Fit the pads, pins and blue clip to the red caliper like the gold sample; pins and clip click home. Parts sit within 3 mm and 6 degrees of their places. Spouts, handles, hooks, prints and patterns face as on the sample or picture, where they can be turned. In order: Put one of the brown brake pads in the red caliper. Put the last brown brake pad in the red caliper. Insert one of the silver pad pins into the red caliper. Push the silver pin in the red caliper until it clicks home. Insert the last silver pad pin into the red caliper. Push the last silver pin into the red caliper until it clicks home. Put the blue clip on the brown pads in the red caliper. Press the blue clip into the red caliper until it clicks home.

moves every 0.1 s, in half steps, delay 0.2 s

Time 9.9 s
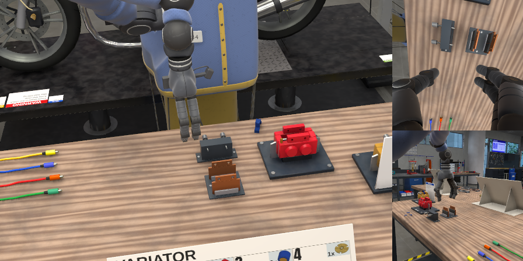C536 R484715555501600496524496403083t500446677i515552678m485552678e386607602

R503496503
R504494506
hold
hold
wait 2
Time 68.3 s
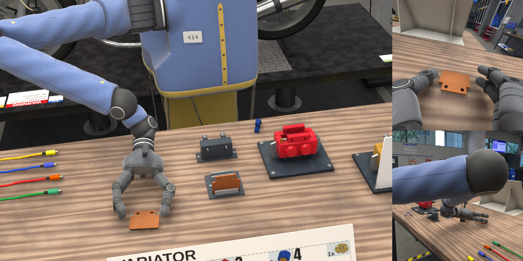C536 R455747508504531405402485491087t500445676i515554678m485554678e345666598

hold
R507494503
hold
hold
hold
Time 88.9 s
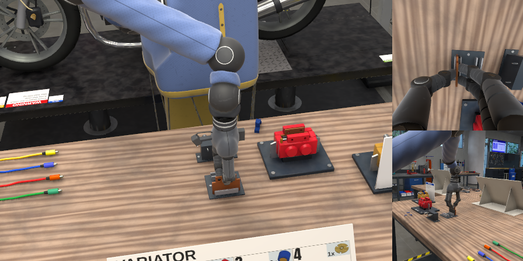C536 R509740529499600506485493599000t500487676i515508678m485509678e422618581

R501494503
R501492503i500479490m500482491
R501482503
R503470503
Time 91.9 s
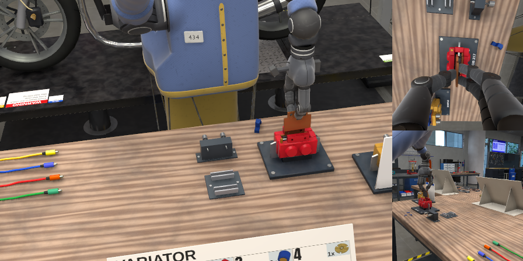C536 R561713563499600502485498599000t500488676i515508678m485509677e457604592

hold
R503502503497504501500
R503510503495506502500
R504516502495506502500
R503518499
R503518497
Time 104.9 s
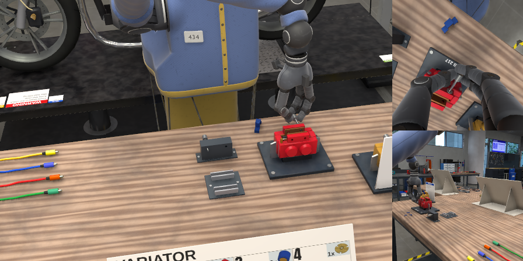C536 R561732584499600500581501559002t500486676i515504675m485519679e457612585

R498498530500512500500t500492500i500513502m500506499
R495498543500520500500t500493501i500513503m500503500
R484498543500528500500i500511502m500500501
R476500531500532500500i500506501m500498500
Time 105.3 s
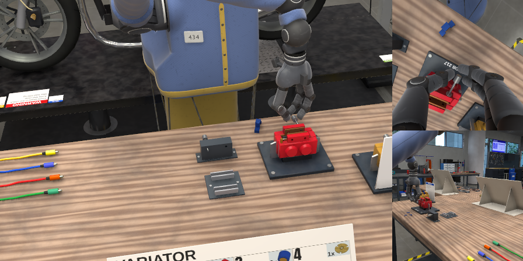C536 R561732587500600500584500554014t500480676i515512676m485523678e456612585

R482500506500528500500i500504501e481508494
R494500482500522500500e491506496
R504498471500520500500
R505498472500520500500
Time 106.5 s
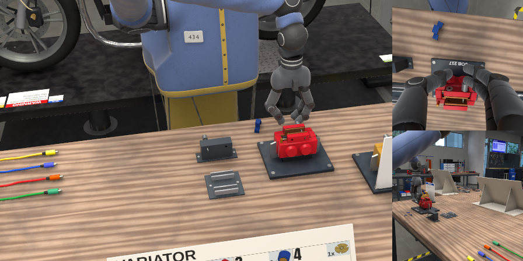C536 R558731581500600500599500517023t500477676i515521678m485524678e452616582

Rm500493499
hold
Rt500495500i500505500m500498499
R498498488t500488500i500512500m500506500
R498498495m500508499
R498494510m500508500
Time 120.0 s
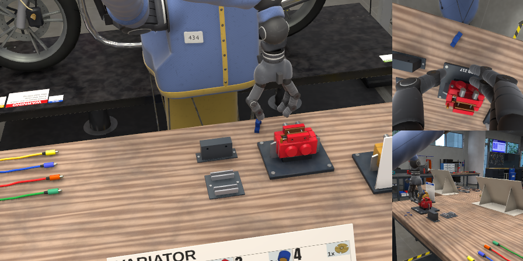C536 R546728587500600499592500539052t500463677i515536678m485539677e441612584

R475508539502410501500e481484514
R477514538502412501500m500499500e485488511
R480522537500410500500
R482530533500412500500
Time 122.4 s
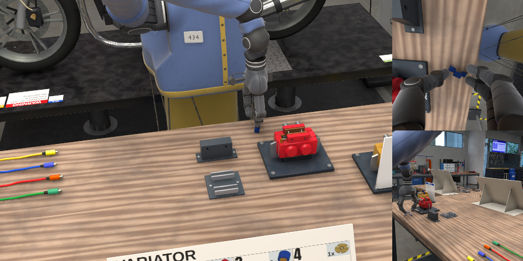C536 R536744603500600500484500599034t500471677i515528678m485528678e438610585

R501512503t500505500i500495500m500495500
R501508503t500505500i500495500m500495500
Rt500505500i500495500m500495500
Rt500505500i500495500m500495500
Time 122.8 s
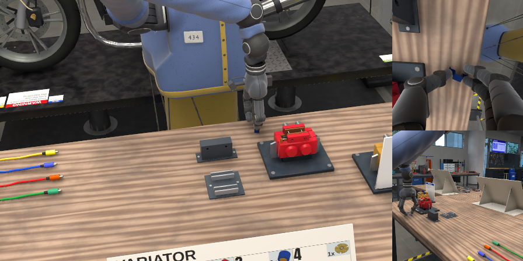C536 R536748603500600500485500599022t500477677i515522678m485522678e439613584

Rt500505500i500495500m500495500
Rt500499500i500495500m500499500
Rt500499500i500495500
Ri500495500m500500499
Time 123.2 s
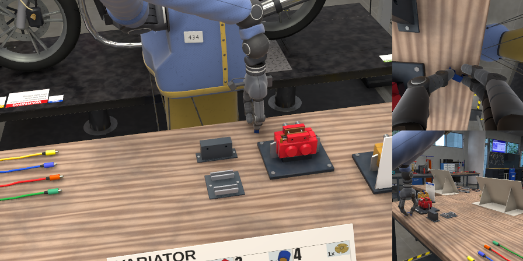C536 R536748603501600500485500599013t500481677i515516678m485519679e440613583

Ri500495500
Ri500495500
Rt500501500i500498500
Rt500504498i500499499m500497499
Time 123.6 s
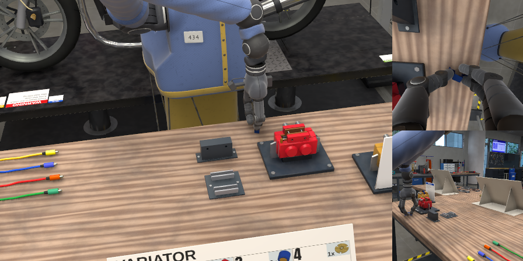C536 R536748603501600500485500599013t500480677i515511678m485519678e440613583

Rt500507497i500498498m500495498
Rt500508497i500496498m500493498
R503496503
R503492503m500493498e500492504
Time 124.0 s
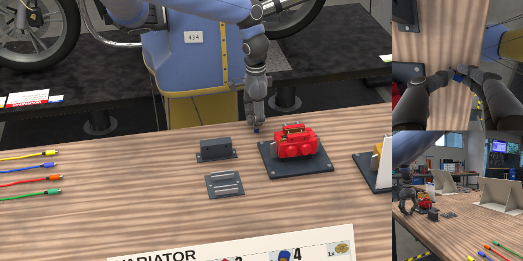C536 R536748603501600500485500599009t500482676i515508677m485519678e440613583

R501480503m500492498
R501466503
R501448503
R502430501501504503500
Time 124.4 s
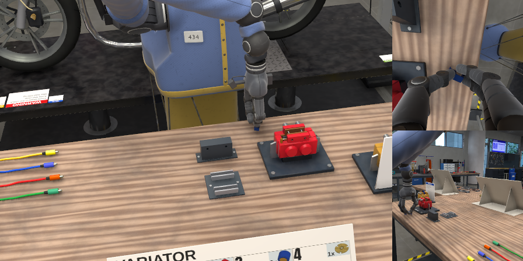C536 R536746603501600500485500599006t500483676i515505676m485519678e439611585

R505412498501524503500e475460533
R509406493502544501500e475464533
R522412474500558500500e484474523
R536426450500566500500e502488510
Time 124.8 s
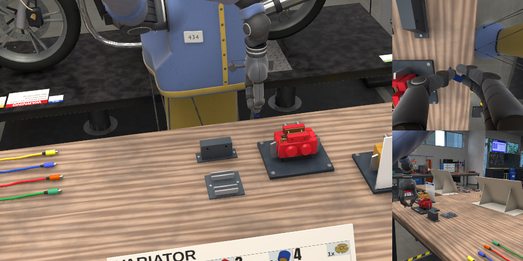C536 R536728602500600500501500600006t500483676i515505676m485519678e434602592

R549456430502570501500m500491497e525506493
R556482419502572501500e538520481
R557496416500570500500e545528476
R557498418498566499500e545530476
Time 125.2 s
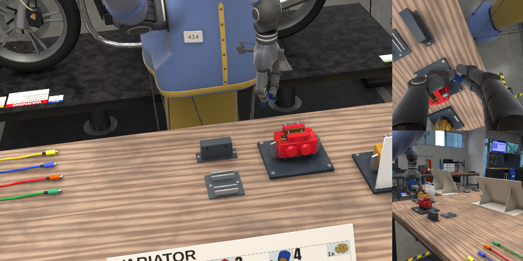C536 R544717590501600501543498590006t500483676i515505676m485519678e435601593

R553502425498558499500e545530476
R548508431498546499500e545528480
R537512448498526499500e537522485
R526512465498510499500
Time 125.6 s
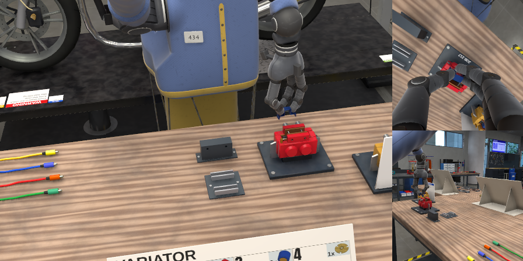C536 R555717573502600502579498561006t500483676i515505676m485519678e445607588

R513508484
R507506494
hold
R503500503498500499500
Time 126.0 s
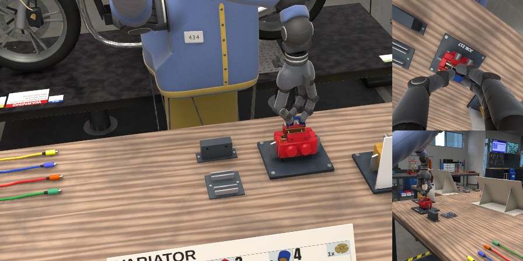C536 R559720566502600501584498555006t500483676i515505676m485519678e451610586

hold
hold
hold
hold
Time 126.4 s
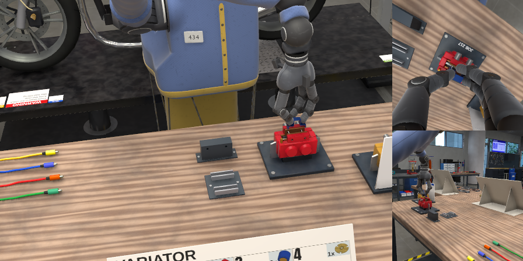C536 R560720566502600501583498555006t500483676i515505676m485519678e451610586

hold
R501500503
R501502503
R501506503
R501510503t500504499m500490496
R501514503
R501514503
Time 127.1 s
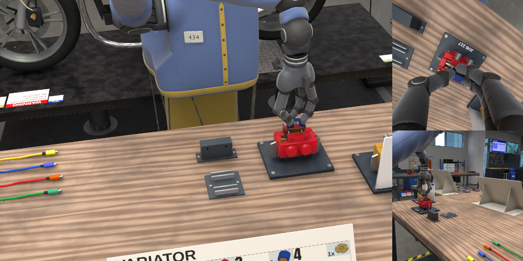C536 R559722566502600501583498555006t500483676i515505676m485519678e451611585

R501514503
R501512503
R503510503
hold
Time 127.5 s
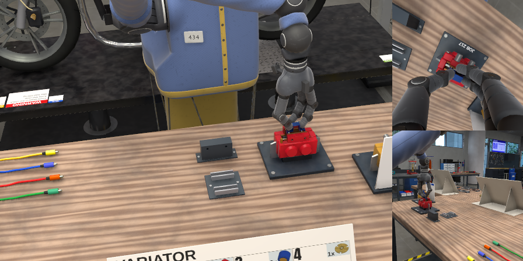C536 R559725566502600501583498555007t500482676i515505676m485518678e451613584

hold
R501498503
hold
hold
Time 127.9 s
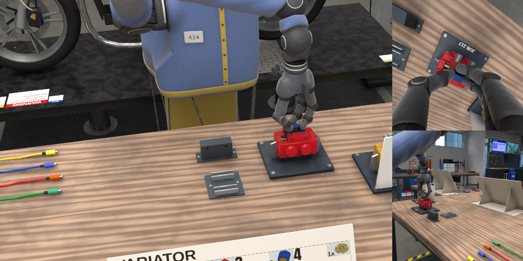C536 R559726566502600501583498555007t500482676i515505676m485518678e452614584

Rt500504499m500494498
R501496503t500501500m500498500
Rt500499500i500501500m500501500
R501494503t500498500i500503500m500502500
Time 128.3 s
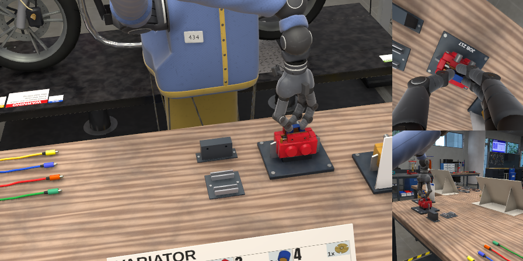C536 R559726566502600501583498555007t500482677i515505676m485518678e452614583

R501492503t500497499i500504500m500503499
R503488503t500496499i500505500m500504499
R505478504499498502500t500493500i500514501m500507500
R507468505t500495501i500514502m500505501
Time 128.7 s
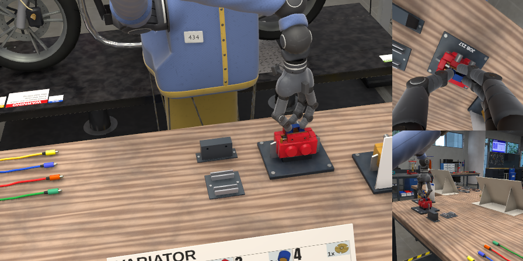C536 R559725566502600501583498555014t500479676i515509676m485522677e451613584

R522472509499500502500i500512502m500501501e526484515
R534486512498500504500
R538502514m500498500
R530510511i500502500
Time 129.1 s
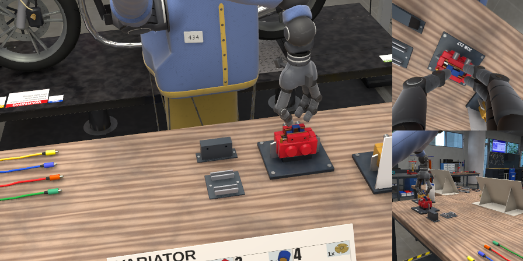C536 R563720567501600500583499556027t500474677i515522678m485525678e456610587

R515516506499500502500
R505516504
R501518503
R501524503
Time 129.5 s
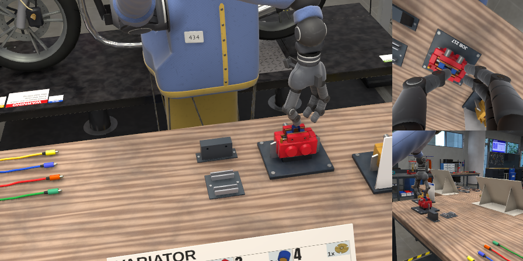C536 R567722568499600500583501556027t500474677i515524678m485525678e461611587

R503526503
R505528504
hold
Rt500498502
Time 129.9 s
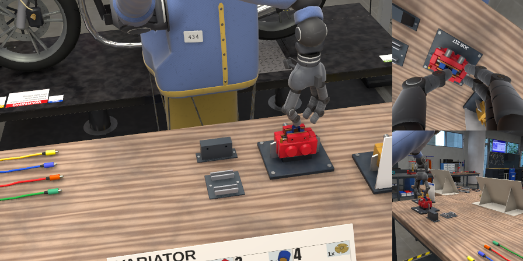C536 R566723568498600498583503556026t500476675i515524678m485525678e463611587

Rt500497503
hold
Rt500491503i500505500m500505500
R503522503t500480503i500514500m500513500
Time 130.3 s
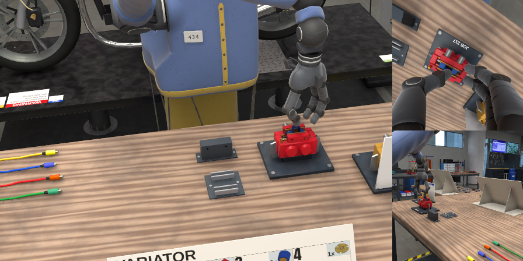C536 R567723568497600498583503555026t500476675i515524678m485525678e464611588

R503516503t500473503i500516500m500516500
R501500503t500471503
R496480500t500471502
R496454500t500478501e478480510
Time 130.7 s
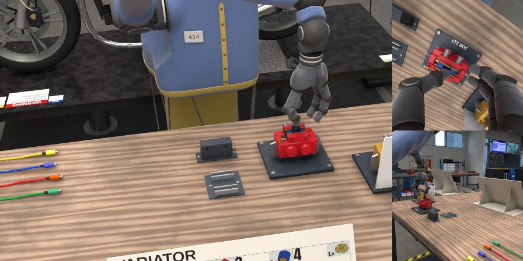C536 R568723568498600498583503556046t500468675i515537678m485537678e464611588

R498430504t500503499i500501500e487464525
R501430507t500512500e496454535
R503448508t500513499e503456538
R503470503t500508500e506470526
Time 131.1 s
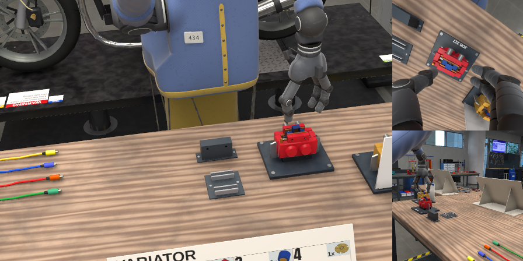C536 R566713567500600499583501556072t500446677i515541678m485541678e461606591

R503486499
R503496499
R502498501
hold
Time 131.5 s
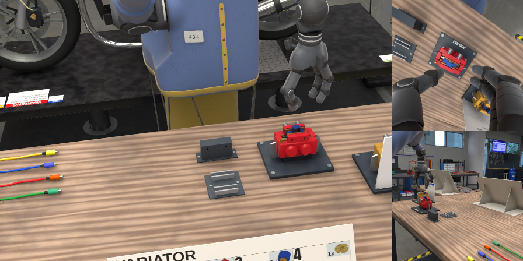C536 R567708568500600500583501556061t500457677i515541678m485541678e461599597

hold
R502498505
hold
R503500503
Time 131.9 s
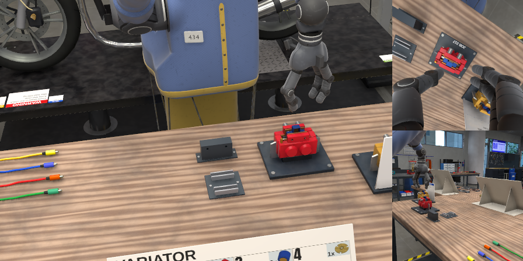C536 R567707568500600500583501556061t500457677i515541678m485541678e461599597

hold
hold
hold
hold
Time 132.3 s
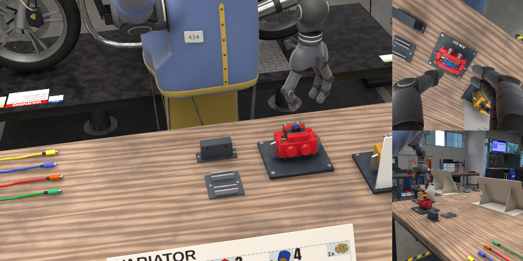C536 R567708568500600500583501556061t500457677i515541678m485541678e461599597

hold
hold
hold
hold
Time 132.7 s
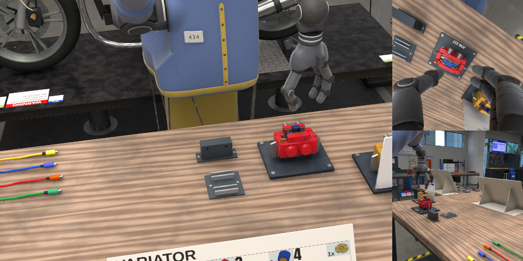C536 R567708568500600500583501556061t500457677i515541678m485541678e461599597

hold
hold
hold
hold
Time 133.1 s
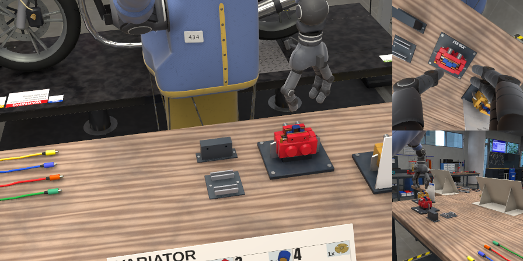C536 R567708568500600500583501556061t500457677i515541678m485541678e461599597

done
